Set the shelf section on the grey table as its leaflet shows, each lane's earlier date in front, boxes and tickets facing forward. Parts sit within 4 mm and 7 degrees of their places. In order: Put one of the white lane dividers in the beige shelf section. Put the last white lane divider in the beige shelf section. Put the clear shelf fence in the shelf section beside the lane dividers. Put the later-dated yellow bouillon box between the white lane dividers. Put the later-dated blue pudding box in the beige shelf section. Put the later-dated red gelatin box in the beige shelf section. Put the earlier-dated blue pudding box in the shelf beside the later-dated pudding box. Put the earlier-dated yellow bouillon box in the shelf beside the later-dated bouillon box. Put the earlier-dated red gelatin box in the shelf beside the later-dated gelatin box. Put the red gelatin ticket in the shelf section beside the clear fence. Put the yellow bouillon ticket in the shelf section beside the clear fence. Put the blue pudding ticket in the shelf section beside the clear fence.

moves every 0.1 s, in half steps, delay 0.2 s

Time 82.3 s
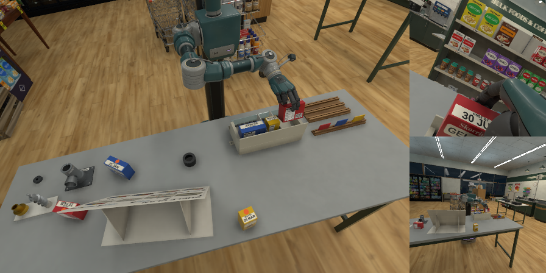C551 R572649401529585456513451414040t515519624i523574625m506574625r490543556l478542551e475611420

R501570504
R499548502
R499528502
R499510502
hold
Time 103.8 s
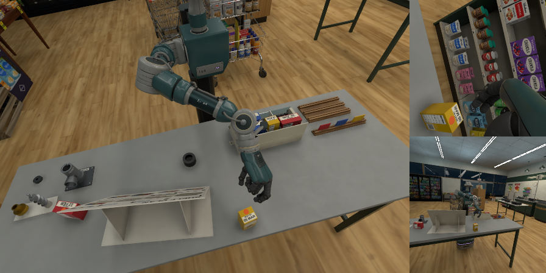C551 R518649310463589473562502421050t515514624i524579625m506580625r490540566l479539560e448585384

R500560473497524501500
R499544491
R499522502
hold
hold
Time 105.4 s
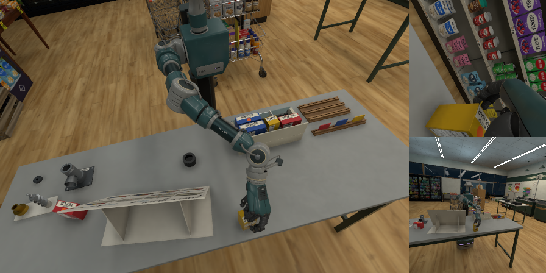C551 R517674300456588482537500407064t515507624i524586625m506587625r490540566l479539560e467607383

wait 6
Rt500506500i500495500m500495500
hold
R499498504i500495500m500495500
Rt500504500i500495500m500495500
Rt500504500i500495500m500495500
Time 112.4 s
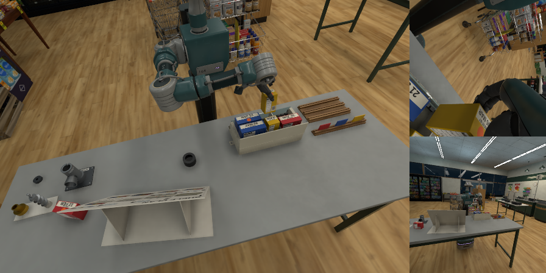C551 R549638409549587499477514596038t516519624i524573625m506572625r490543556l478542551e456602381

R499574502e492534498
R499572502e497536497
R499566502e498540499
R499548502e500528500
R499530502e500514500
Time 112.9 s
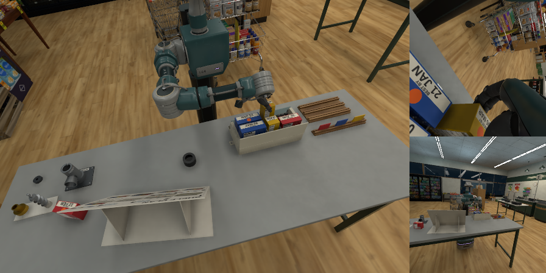C551 R549654408548588499477514596038t516519624i524573625m506572625r490543556l478542551e455611380

R499510502e500504500
hold
hold
R501500503
hold
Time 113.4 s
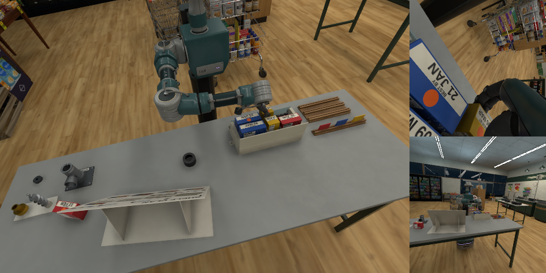C551 R549661408548588499477514596038t516519624i524573625m506572625r490543556l478542551e455614380

Rt500510498i500495499m500496499
R501498503t499500500i500499500m500499500
Rt500499500i500501500m500501500
R501496503t500499500i500502500m500502500
Rt500499500i500503500m500502500
R501496503t500498500i500503500m500503500
R501490503t500496500i500504500m500505500r500498504l501498502
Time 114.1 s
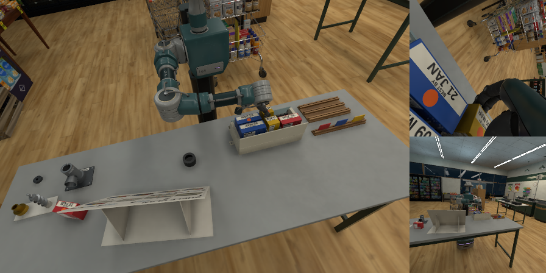C551 R549661408548588499477514596042t515517625i524574625m506574626r490543556l478542551e455614380

R501480503r500499504l501497503
R492466498t500498500r500498507l500498505
R478454491i500501500
R447454477500504500500r500500504l500500502
R412468461500508500500t500501500r500500502l501500502
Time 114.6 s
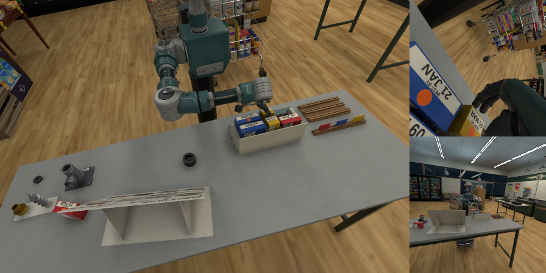C551 R549657408548588499477514596051t515513625i524579625m506580626r490541560l479539554e455613380

R382484447502514501500r500500502
R371494444501518503500l500500502
R368498445501522503500r500500502l500500502
R372498446501526503500r500499501
R375500445501528503500
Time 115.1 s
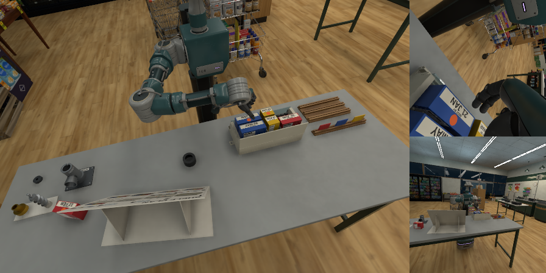C551 R526650398548588495485513598050t515514625i524579625m506580626r490541565l479539558e431612380

R377500446503532505500
R379500446503534505500
R381500447503536503500
R384500448503540503500
R384498450503542503500
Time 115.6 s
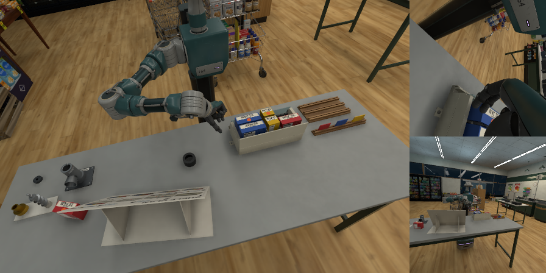C551 R494650383543589485511512599050t515514625i524579625m506580626r490540566l479539559e399615391

R388498451503544503500
R389498452503546503500
R391500452503550503500
R393500453505552504500
R397498454506554502500
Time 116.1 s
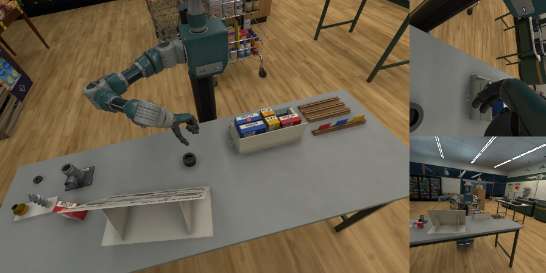C551 R465649369534590473545509589050t515514625i524579625m506580626r490540566l479539559e379616408

R399498455504554501500
R401498456504556501500
R402498458504558499500
R407498457504560499500
R407500457504560499500
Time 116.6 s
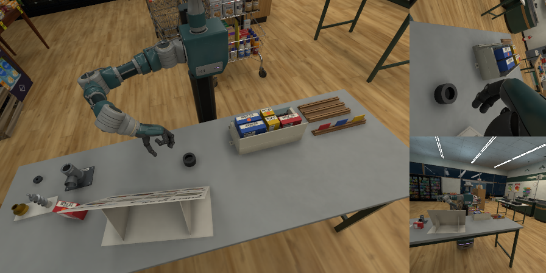C551 R438650357519592465581506559050t515514625i524579625m506580626r490540566l479539559e368614423

R410498459504562499500
R410498460505562497500
R414498462503564497500
R414498460503564497500
R416498460501566496500
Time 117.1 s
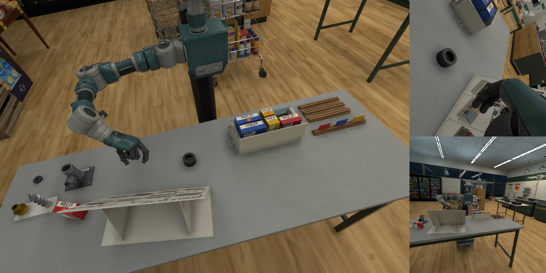C551 R414649346501593464599503510050t515514625i524579625m506580626r490540566l479539559e363613433

R416498460501566496500
R417496463501566496500
R417496463501566496500
R418496461499566496500
R418498461499568496500e502498492
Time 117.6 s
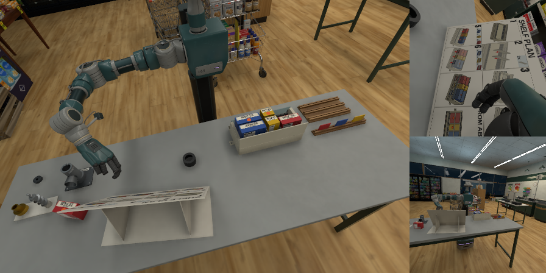C551 R392650335486595471589499455050t515514625i524579625m506580626r490540566l479539559e362612437

R418498461499568496500
R418498461497566495500
R418502461497566495500
R418504461497566495500
R416514460497566497500
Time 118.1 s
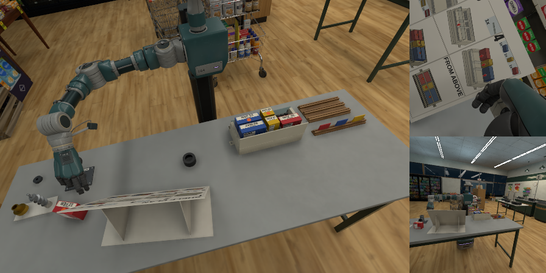C551 R370649325477596482549496413050t515514625i524579625m506580626r490540566l479539559e362612435

R416524460494564498500
R426542463496554499500e522502452
R440560472496536499500
R460560481497520501500e517494466
R481552494e511498478
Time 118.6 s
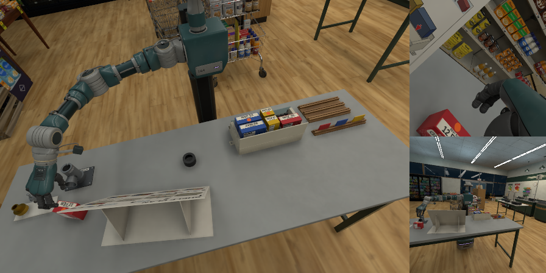C551 R348655315476597494496492400050t515514625i524579625m506580626r490540566l479539559e367614425

R496528499
hold
hold
hold
hold
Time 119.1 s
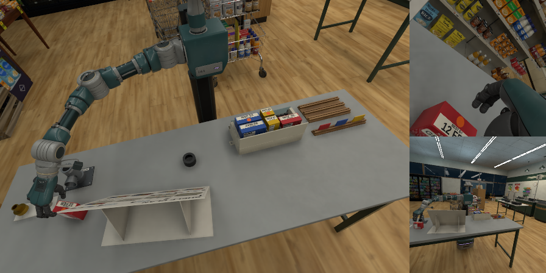C551 R342666312475597495487491401050t515514625i524579625m506580626r490540566l479539559e369614421

hold
R505496504
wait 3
R504512506500502500500t500498500i500503500m500503500
R506526506t500493500i500508500m500507500
R506542508500502500500i500507500
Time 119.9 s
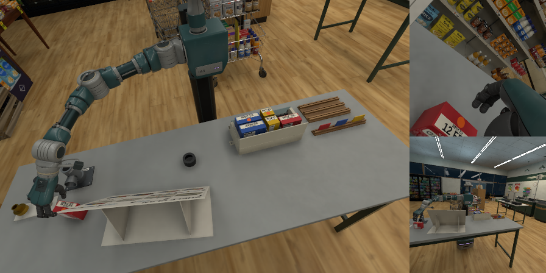C551 R343665312475597495488491401050t515514625i524579625m506580626r490540566l479539559e369614421

R506544506
R504542506
R505530504
R503516503
hold
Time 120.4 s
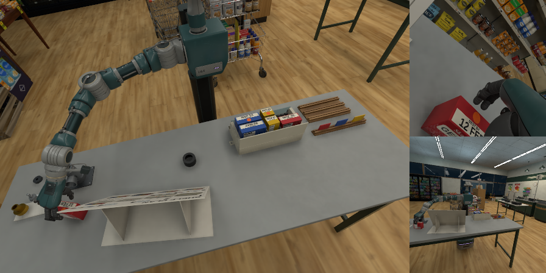C551 R344675313475597495486492401064t515507625i524586625m506586626r490540566l479539559e369616421

R501498504
hold
hold
hold
Rt500503500i500497500m500497500
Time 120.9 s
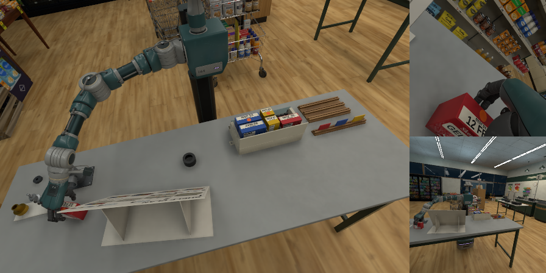C551 R344677313475597495486492401064t515507625i524586625m506587626r490540566l479539559e369617421

Rt500505500i500495500m500495500
Ri500495500m500495500
Rt500504500i500495500m500495500
Rt500504500i500495500m500495500
Ri500495500m500495500
Rt500504500i500495500m500494500
